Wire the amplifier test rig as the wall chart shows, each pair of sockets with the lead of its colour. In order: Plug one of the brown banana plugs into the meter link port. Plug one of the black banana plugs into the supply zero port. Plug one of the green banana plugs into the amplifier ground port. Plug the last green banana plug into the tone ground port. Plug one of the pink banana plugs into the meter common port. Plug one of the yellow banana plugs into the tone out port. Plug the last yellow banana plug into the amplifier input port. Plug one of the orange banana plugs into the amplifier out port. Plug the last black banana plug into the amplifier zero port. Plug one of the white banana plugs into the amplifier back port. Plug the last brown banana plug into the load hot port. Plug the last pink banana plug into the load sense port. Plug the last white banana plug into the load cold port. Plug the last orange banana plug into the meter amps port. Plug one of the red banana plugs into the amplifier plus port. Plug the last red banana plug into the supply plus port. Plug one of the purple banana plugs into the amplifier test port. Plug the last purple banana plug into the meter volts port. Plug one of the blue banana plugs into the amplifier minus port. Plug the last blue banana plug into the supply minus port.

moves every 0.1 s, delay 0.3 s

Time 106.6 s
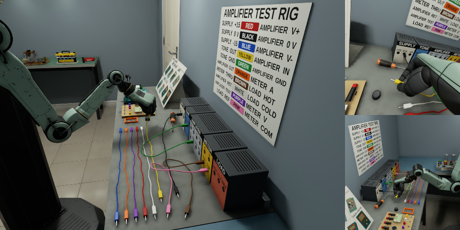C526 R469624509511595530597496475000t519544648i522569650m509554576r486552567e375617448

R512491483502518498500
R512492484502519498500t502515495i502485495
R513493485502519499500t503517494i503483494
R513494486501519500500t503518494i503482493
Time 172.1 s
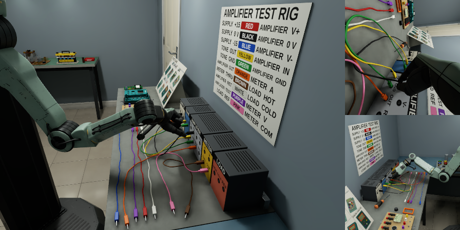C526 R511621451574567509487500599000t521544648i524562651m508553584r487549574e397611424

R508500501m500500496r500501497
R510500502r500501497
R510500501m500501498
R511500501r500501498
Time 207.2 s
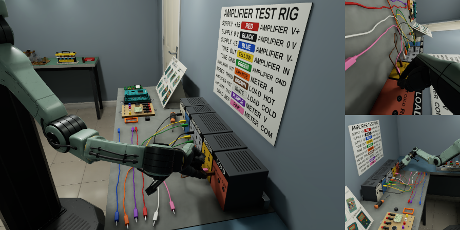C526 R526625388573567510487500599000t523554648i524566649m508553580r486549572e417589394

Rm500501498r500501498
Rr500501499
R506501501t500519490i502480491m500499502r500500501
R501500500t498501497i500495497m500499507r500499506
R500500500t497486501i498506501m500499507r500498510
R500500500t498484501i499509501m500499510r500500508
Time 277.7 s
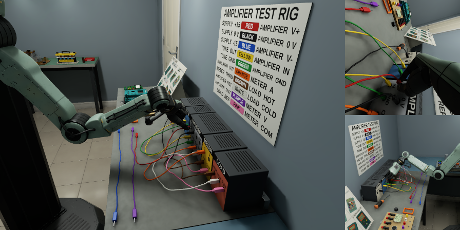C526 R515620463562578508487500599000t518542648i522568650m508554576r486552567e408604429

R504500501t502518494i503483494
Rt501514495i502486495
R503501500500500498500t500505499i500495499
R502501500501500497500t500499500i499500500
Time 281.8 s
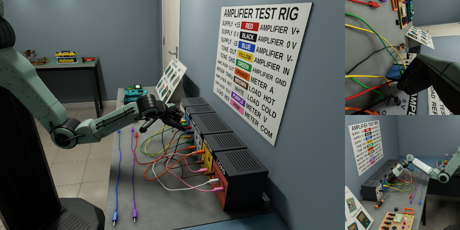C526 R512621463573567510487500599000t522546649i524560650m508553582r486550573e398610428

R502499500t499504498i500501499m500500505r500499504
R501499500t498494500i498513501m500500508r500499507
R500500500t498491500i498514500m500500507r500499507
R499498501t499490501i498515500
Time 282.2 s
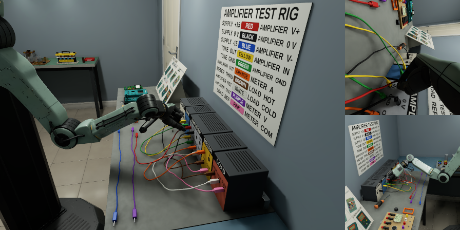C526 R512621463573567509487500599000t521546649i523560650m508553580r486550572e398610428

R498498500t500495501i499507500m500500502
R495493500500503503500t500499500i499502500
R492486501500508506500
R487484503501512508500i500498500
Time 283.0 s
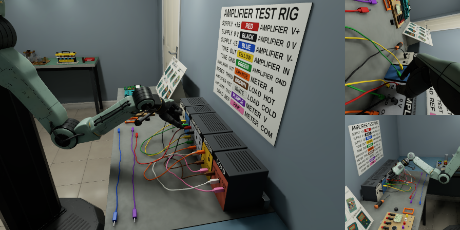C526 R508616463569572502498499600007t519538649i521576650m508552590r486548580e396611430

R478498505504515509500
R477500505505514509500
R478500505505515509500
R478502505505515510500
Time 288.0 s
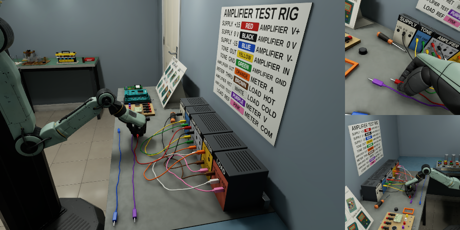C526 R456641480496598521600503508000t519544648i521569650m508552583r487548574e356621431

R504478503501506500500
R511464508502511499500t503516495i503483494m500501497r500501497
R518460513502515499500t503514496i503485495
R523463518502517499500t503516495i503483494m500502498r500501498
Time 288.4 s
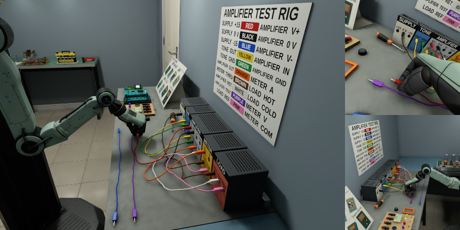C526 R456639480496598521600503505000t519544648i521569650m508552578r487550570e357621431

R526471520502518499500t503518494i503482493m500501499r500502499
R525478520501519499500t503519493i503481492
R523482519501519499500
R522487518501519499500
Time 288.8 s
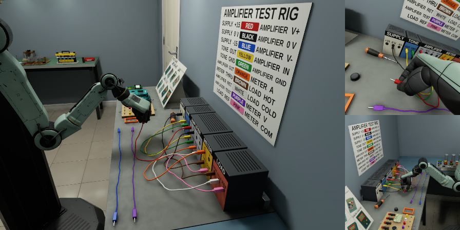C526 R465622486503597524598501482000t519544649i522569650m508554576r487551568e370619438

R521491518501519499500
R520494518501518499500
R518497517501518499500
R517499516501519499500
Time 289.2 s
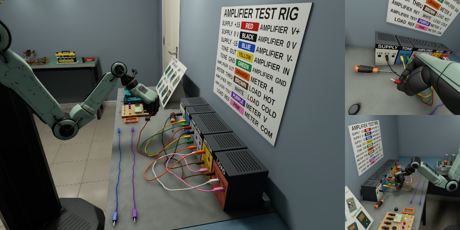C526 R475615495512596524589501454000t519545648i523569650m508554576r487552567e383614450

R516501515501519499500
R515503515500518499500
R514504514500518499500
R513505514501519499500
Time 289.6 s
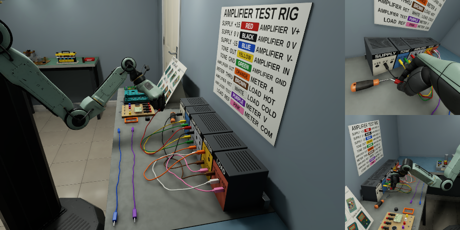C526 R484614502519596521572501431000t519545648i523569650m508554576r487552567e391608461

R512507513501519500500
R511509512501518500500t504518494i502481493
R511509511501518499500
R511509509501519500500
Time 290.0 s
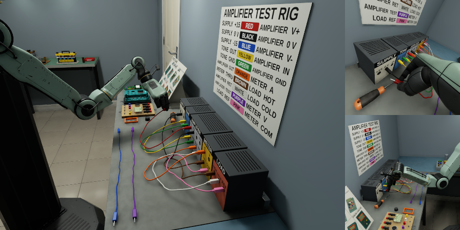C526 R490617508526595515549501413000t519545648i523569650m508554576r487552567e398600470

R510510508501519500500
R509510506500516499500
R506507504500512499500
R503503501500507500500
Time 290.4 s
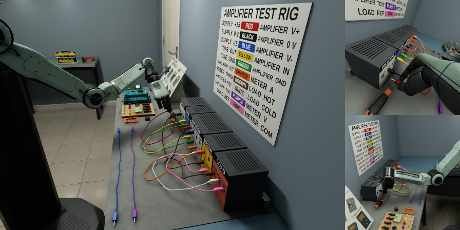C526 R495620512529595509526501403000t519545648i521570650m508554575r487552567e405590479

R501501500500503500500
Rt503512496i502486495
Rt503507498i501491497
hold
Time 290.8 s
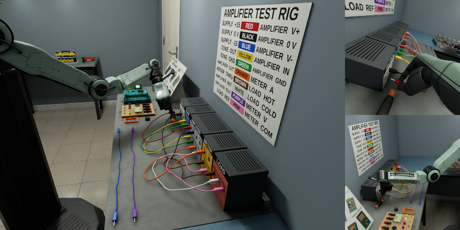C526 R498624514531595503506501400000t519545648i521570650m508554575r487552567e411581484

hold
Rt502509497
hold
hold
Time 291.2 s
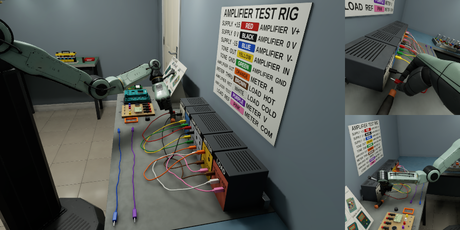C526 R498624514531595503506501400000t520543649i521570650m508554575r487552567e411581484

R503500500500495500500
R506500500500491501500
R508500500499491501500
R509499501499493500500
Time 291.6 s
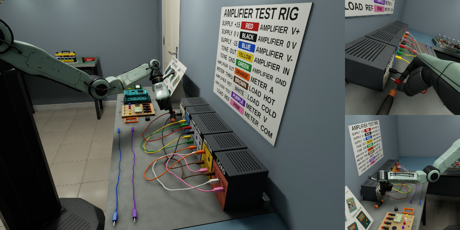C526 R498624514531595503507501400000t520543649i521570650m508554575r487552567e411581484

R509499502500496500500
R508499502
R505499501500500500500
hold
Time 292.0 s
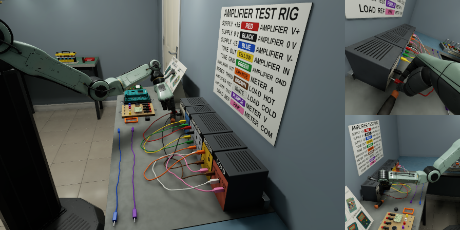C526 R501624514530595506519500402000t520543649i521570650m508554575r487552567e411582483

Rt502511497i502489496
Rt502512497i502487496
R501500501500500501500t503515495i503484494
R504499502499500504500t503517494i503482494
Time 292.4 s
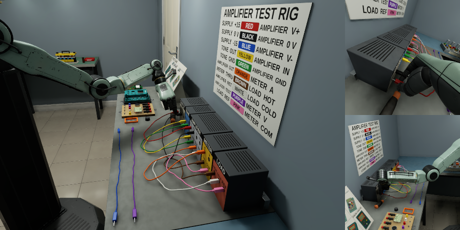C526 R503624514529595506520500402000t520544648i521570650m508554575r487552567e413581483

R506498503499500506500t503519494i503480493
R507497502499500506500
R506498500499500504500t503518494
R504499500500500502500
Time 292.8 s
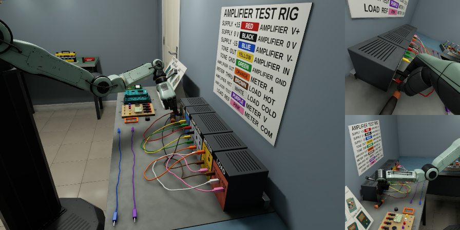C526 R503624515526596505520500402000t519544648i522570650m508554575r487552567e414578484

R504501501
R504500502
R504500502
R504500502
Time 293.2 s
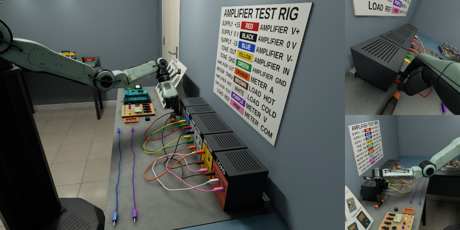C526 R505623515520598504519500402000t519545649i521570651m508554575r487552567e418572486

R504500501500500499500t503513496i503484495
R502501501499499492500t501504499i501495499
R500501501498499486500t500499500i500501500
R497502501498499483500
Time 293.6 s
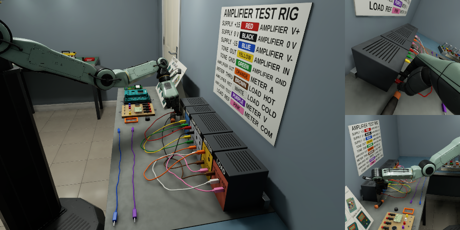C526 R505623515520598504519500402000t519545648i521570651m508554575r487552567e419570487

R496502500498499482500
R495502500498500482500t501499500i500500499
R494502500497500482500t501497500i500503500
R490505499497500483500t501495500i499505500
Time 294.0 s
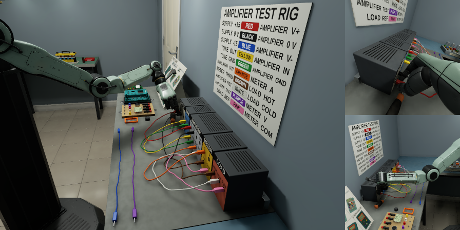C526 R505623516539592502520494402001t518543649i521572651m508554575r487552567e412579485

R485507497497500483500t501502500i500497500m500498514r500496513
R483507496498499482500t501505500i501493500
R484506497498499482500
R489505498497500483500t500505500i501493500
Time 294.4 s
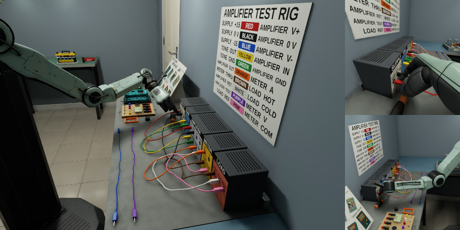C526 R503624515561579499517485403006t519540649i521575651m508554576r487552568e402590482

R495504500497500484500t500504500i501493499
R498503500499500490500t500504500i501493499
Rt500506499i501493498
Ri501493498
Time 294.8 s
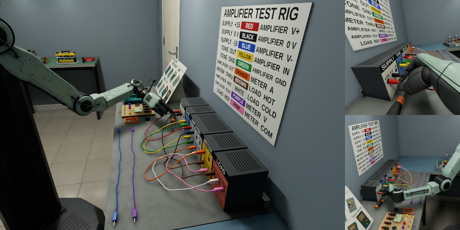C526 R498626514580560497513477404000t520545649i522567651m508552589r487548580e392599478

Rt499503499i500496499
Rt500510497i502488497m500500499r500500498
R501500500t501519493i503479492m500500496r500500496
R504499500t503529488i506469487
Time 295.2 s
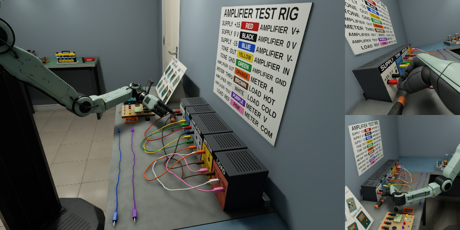C526 R498626514583556497512476404000t520547649i522566651m508552589r487548580e391600477

R506499501t504533485i507466484m500500496r500500496
R508500502t503533485m500500496r500500497
R510500503t503532485i506469484m500500496r500500497
R511500504m500500496r500500497
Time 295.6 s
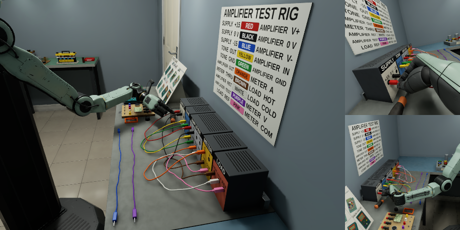C526 R498626514583556496512476404000t520547649i522564651m508552586r487548577e391600478

R512501504m500500496r500501497
R511501502m500500496r500501497
R512501502m500500497r500501497
R513501503m500501497r500501497
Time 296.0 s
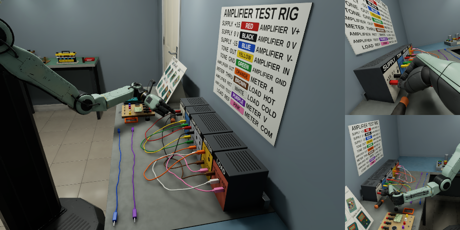C526 R500626514583556496512476404000t519550648i522562650m508552581r487548573e393598479

R512501504
Rm500501499r500502499
Rr500502499
hold
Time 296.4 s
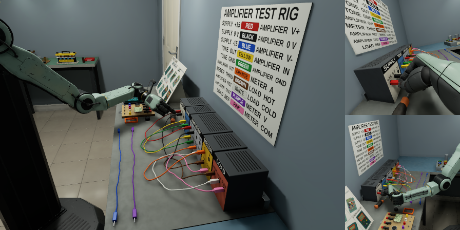C526 R501625514583556496511476404000t518551648i522563651m508553576r487550569e394597480

hold
R506501502t505528488i506468485
R501500500t504515494i504482492m500499504r500498504
R501500500t502496499i499504499m500501508r500499507
R501499500t501487501i498512500m500499512r500497510
R501498501t499484501i495513499m500499509r500499507
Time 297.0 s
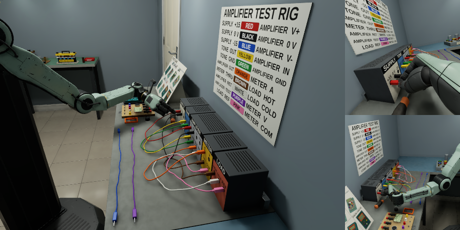C526 R500625514583556496511476404000t518551648i522563651m508554576r487552567e393598479

R499497500500499500500t501486501i497510499m500499506r500499505
R495491499500495502500t500495501i498503500r500499503
R490484499500492505500t501500500i499500500r500499502
R486482497499489507500t500503500
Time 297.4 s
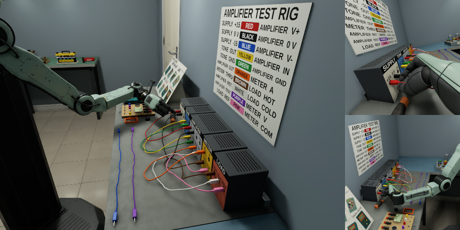C526 R500625514583556497512476404003t519541648i522573650m508552587r487549577e392599478

R484483495499487507500i500499500
R483485492498486507500
R481487490497485508500
R479490488497484508500
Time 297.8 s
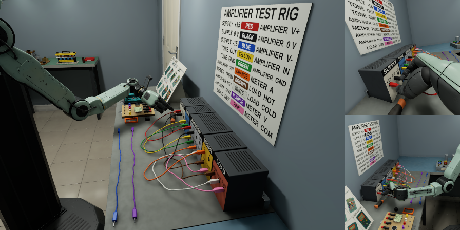C526 R496620514579562505524477406008t520536649i521576650m508552590r487548580e387604472

R478493487496484508500
R478496486495484508500
R478498486495484508500
R478499486495484508500
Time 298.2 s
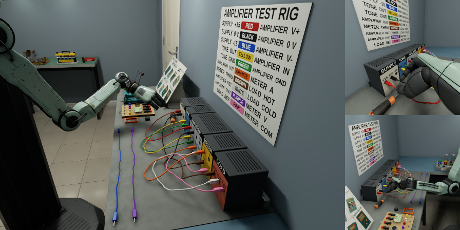C526 R487614511567571520548478415007t519538649i521575650m508552590r487548580e379612461

R479500485495484508500
R478502485495484508500
R478504485495484508500
R479505486495484508500
